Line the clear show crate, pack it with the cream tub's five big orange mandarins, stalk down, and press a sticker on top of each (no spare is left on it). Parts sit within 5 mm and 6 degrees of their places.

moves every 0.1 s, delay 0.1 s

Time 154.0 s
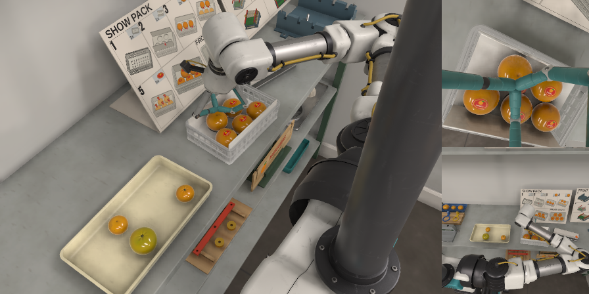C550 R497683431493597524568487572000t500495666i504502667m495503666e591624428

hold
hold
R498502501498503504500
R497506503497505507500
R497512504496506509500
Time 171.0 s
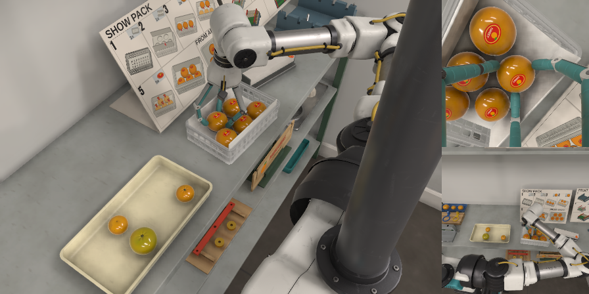C550 R498688431491599506417489555055t500467699i529517699m471517699e596623427

Ri501500500
hold
R500499499500503500500
R500499499500507500500t500499500m499500500
R500499499500511500500
R499498498500513500500
R499498498500511500500
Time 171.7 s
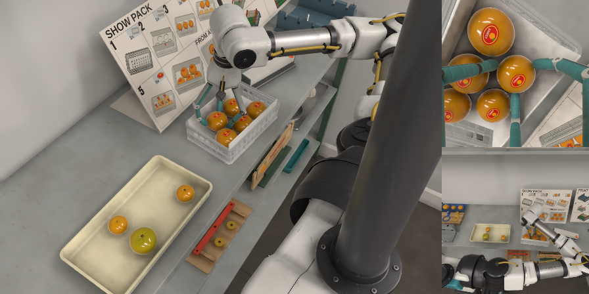C550 R498688432491599506421489560057t500466699i530517699m470517699e596623427

hold
Rt500499500
Rt500499501
Ri501501500
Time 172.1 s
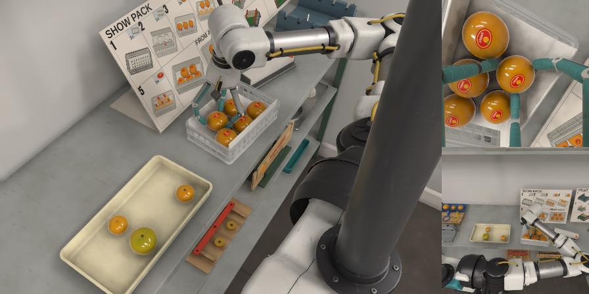C550 R498688432492599507427489567057t500465699i530517699m470517699e595623427

Rt500502500i498499500m502499500
Rt500505500i496498500m504498500
Rt500505500
Rt500505500i500501500m499500500
Rt500504499i494496499m506496499
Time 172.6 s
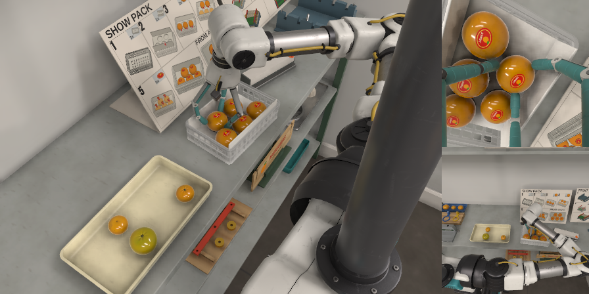C550 R498688432492599507427489567053t500468700i529517700m471517700e595623427

Rt500509498i487492497m514492497
Rt500513496i481488494m520489494
Ri482489495m519490495
Ri482490495
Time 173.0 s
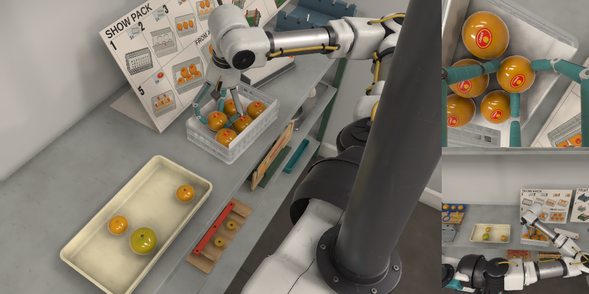C550 R498688432492599507427489567050t500470699i528516699m473516699e595623427

R501498498500499500500
R501498498500497500500
R501498499500491500500
R500498499501487500500
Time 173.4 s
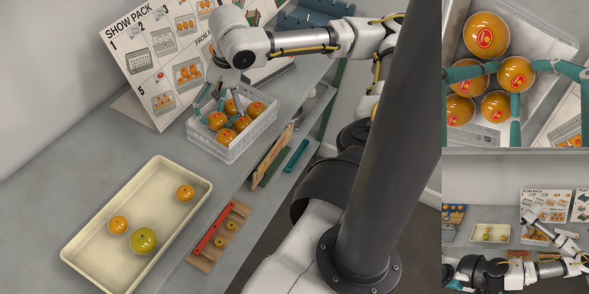C550 R498688431492599507426490566049t500470698i527516699m473516699e595623427

R500498499501487500500
R500499499500490500500
R500499499500494500500
Rt500508499i486492497m513493497
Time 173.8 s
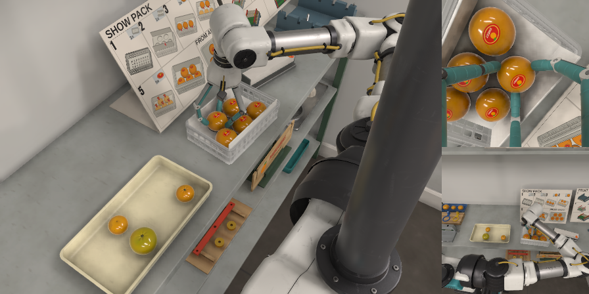C550 R498688432491599506418489556049t500470698i527516699m473516699e596623427

Rt500503499i495497499m504498499
Rt500499500i501500500m499500500
Rt500499500i501501500m499501500
Rt500499500i501501500m499501500
Rt500498500i502501500m499501500
Rt500498500i502501500m498501500
hold
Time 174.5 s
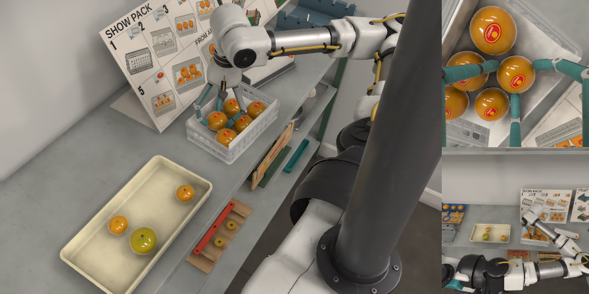C550 R498688432491599506417489554055t500467699i530518699m470517699e596623427

Rt500499500
Rt500498500
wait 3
R501493498500501500500
R501486498500502500500
R502474498500504500500
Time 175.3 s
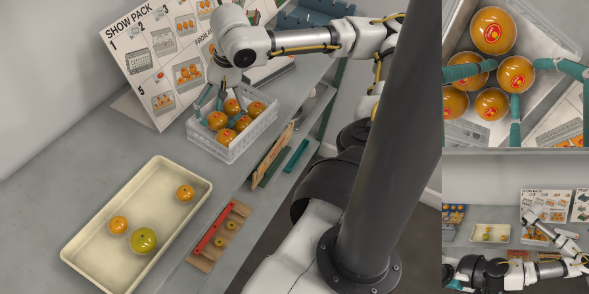C550 R498688432491599506417489555059t500465699i531518699m469518699e596623427

R505467501500506500500t500499501
R514468513500508500500
R524475527499511499500
R530485536499512499500
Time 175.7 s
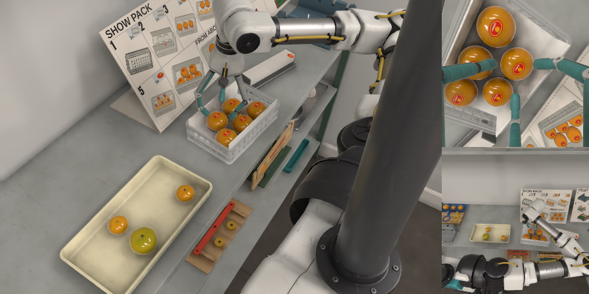C550 R500679434491599506421489560059t500464700i531518699m469518699e596621426

R529493535498511499500
R520497524
hold
hold
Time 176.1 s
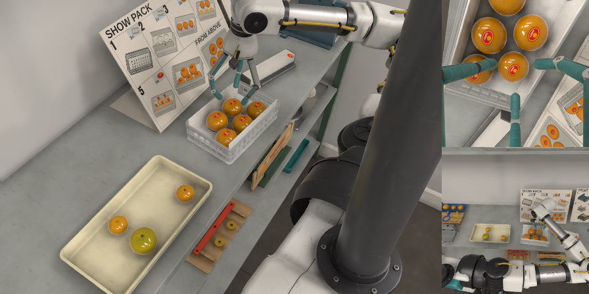C550 R509676444493600505428491569059t500464700i531518699m469518699e603618423

hold
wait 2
R500504499
R500510499
R500517499500499500500
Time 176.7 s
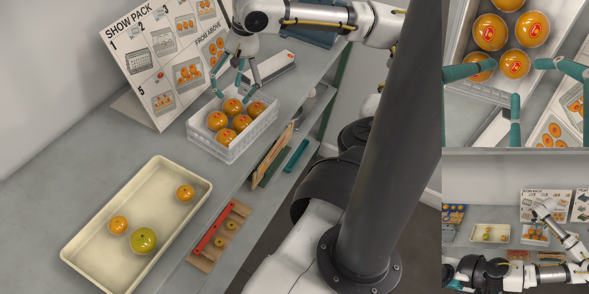C550 R509676445493600505428491569059t500464700i531518699m469518699e603618423

R500522499
R499523499
R499522500501499500500
R499517499
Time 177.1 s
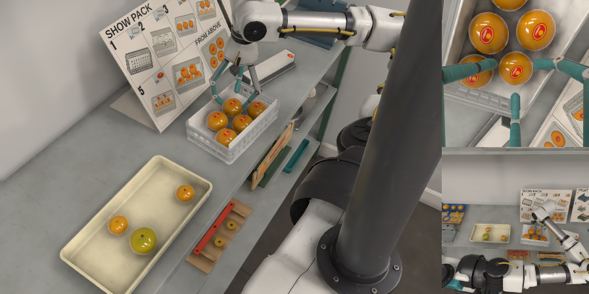C550 R509683445493600505427492568059t500464700i531518699m469518699e604619423

R499512499
R499506499
hold
R500500499
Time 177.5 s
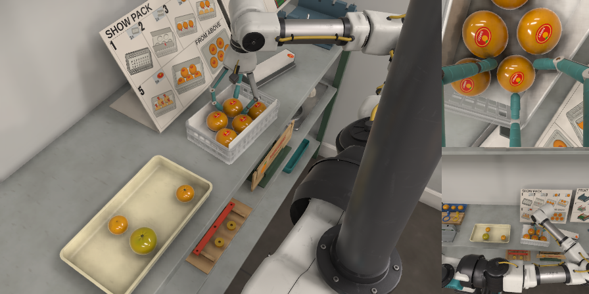C550 R509688445493600506427491568059t500464700i531518699m469518699e604619423

Rt500503500i498499500m502499500
Rt500505500i496498500m504498500
Rt500505500
Rt500505500i496498500m499500500
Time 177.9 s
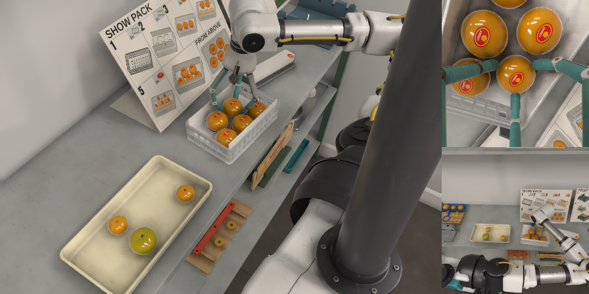C550 R509688445493600506427491568054t500468700i529517699m471517699e604620423

Rt500503499m503498499
Rt500508498i490494498m511494498
Rt500512497i484490496m518490496
Rt500513497i482489495m519489495
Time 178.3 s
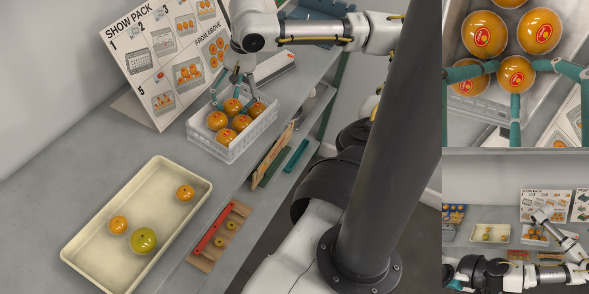C550 R509688445493600506427491568051t500469699i528517700m471517699e604620423

Rt500513497
hold
Rm517491496
R500498498500499500500
R500497498500497500500
R500497498500493500500
R500498498500490500500
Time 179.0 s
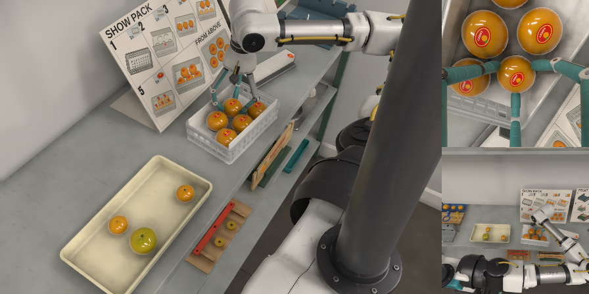C550 R509688445493600505426491567049t500470699i527516699m473516699e604619423

R501499498500490500500
R501500498500492500500
hold
Rt500509498i486493496m513493497
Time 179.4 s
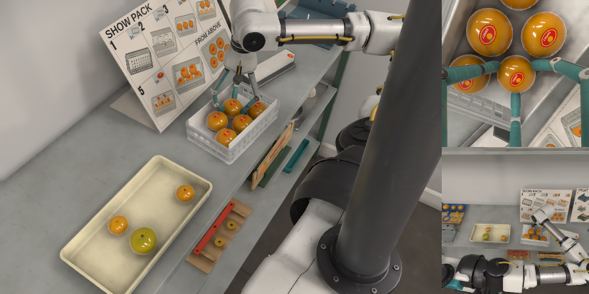C550 R509688445492600505420491559049t500470699i527516699m473516699e604619423

R500499499t500503499i495498499m504497499
Rt500499500i501500500m499500500
Rt500499500i501500500m499501500
Rt500498500i502501500m499501500
Rt500498500i502501500m499501500
Rt500497500i502501500m498501500
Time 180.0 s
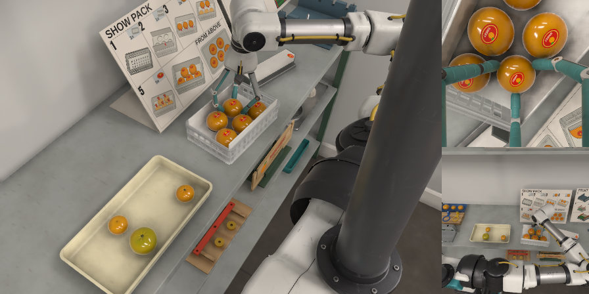C550 R509688445492600504419491558055t500467699i530517699m471517699e604619423

Rt500498500m498501500
hold
Rt500499500
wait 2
Rt500505500i496498500m504497500
Rt500509500m508495500
Rt500504500i496498500m504498500
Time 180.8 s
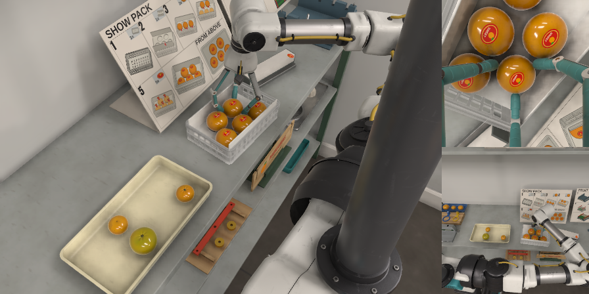C550 R509688445492600504419491558053t500469699i529517700m471517699e604619423

Ri496498499m503498499
Rt500506498i489494497m509494497
Rt500512497i483490495m516490495
Rt500513497i482490495m518490495
hold
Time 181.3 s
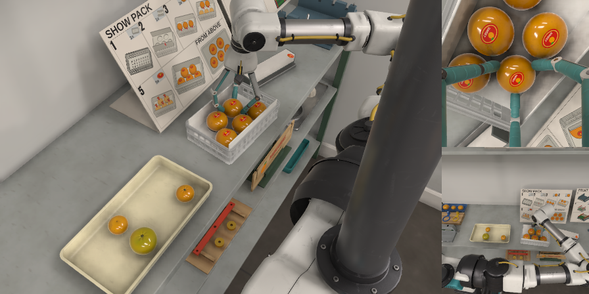C550 R509688445492600504419491558050t500470699i528516699m472516699e604619423

R500498499
R500497499500501500500
R500497499500502500500
R500498500
R500499500500502500500
hold
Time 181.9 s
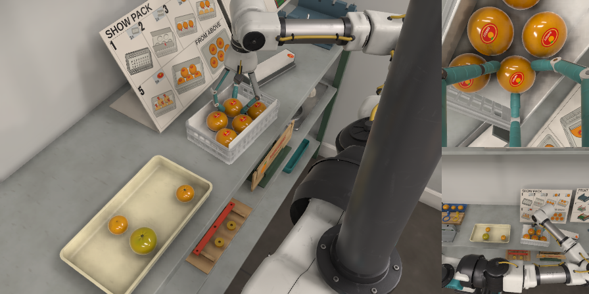C550 R509688445492600504420491559050t500470699i527516699m472516699e604619423

Rt500506499i492495498m509495498
Rt500499500i500500501m500500501
R500498498i501501500m499500500
Rt500499500i501501500m499501500
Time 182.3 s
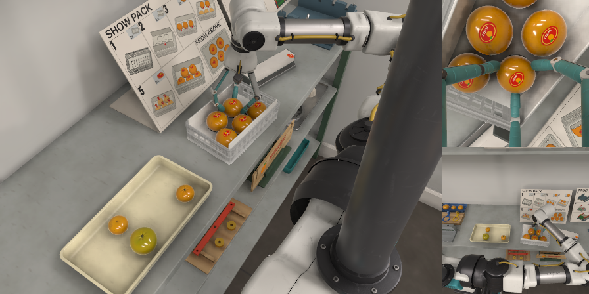C550 R509688445493600504420491560051t500469699i528516699m472516699e604619423

Rt500498500i501501499m499501499
Rt500498500i501501500m499501500
hold
Rt500499500
Rt500498500i501500500
Rm499500500
Rt500498501
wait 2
R500492498500501500500
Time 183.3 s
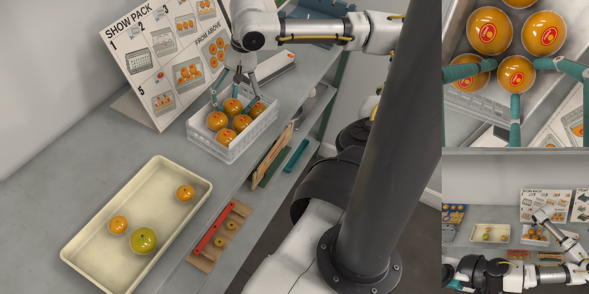C550 R509688445493600504420491560059t500464700i531518699m469518699e604619423

R501484498501503500500
R501470498501504500500
R502459496500505500500t500497500i503502500m498502500
R501451492499503499500t500492500i507505500m493504500
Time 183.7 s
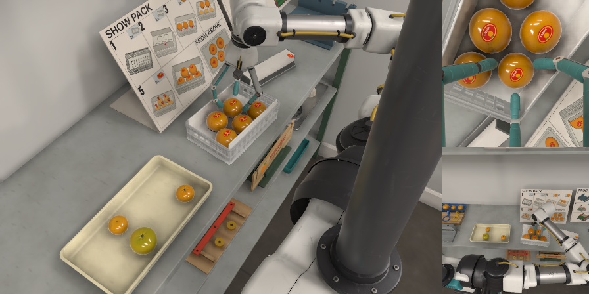C550 R509683445493600505422491562060t500464700i531518699m469518699e604619423

R499450486499501498500t500487500i512507500m488507500
R498453478498499497500t500484500i514508500m486508500e488494507
R497458472498497496500i511506500m489506500
R497461468497497496500
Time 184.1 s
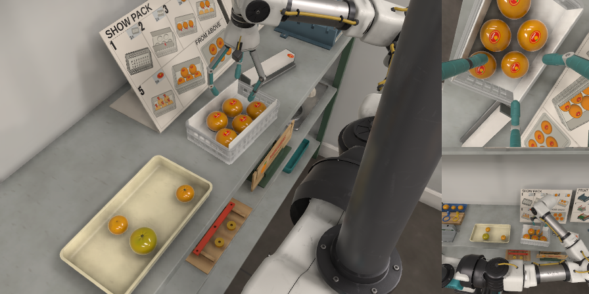C550 R509668441494600504423493563093t500447700i545526699m455526699e602618424

R497464468497497496500i502501500
R497469472497498496500
R498475477498498496500
R499484485
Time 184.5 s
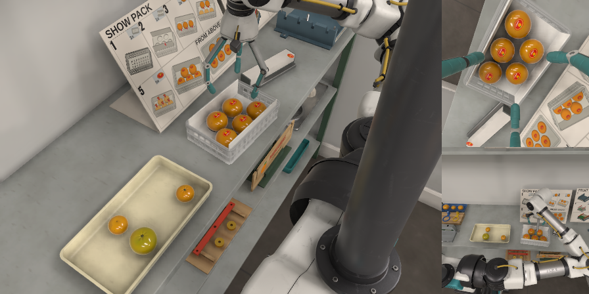C550 R508658431498600501421498561100t500444700i549528699m451528699e596616427

hold
hold
hold
hold
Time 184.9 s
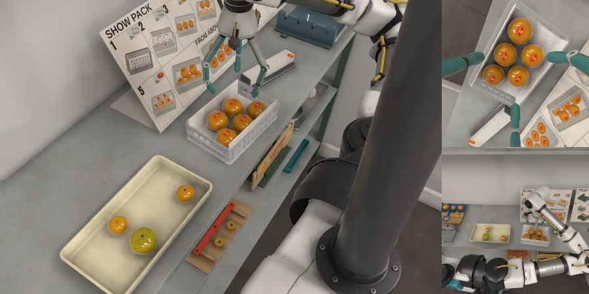C550 R508655429500600500420500560100t500444700i549528699m451528699e593615428

hold
hold
hold
hold
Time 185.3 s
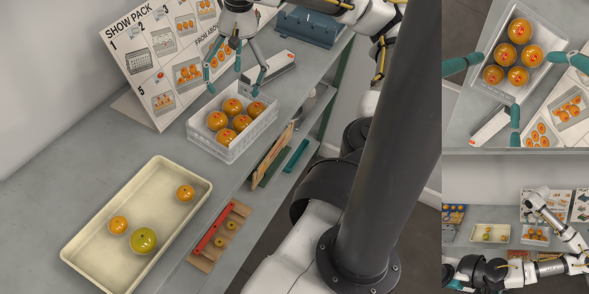C550 R508655429500600500420500560100t500444700i549528699m451528699e593615428

hold
hold
hold
hold
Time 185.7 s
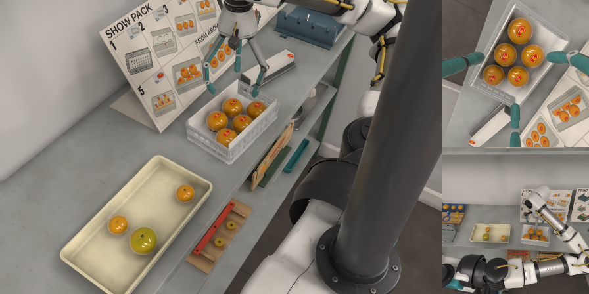C550 R508655429500600500420500560100t500444700i549528699m451528699e593615428

done
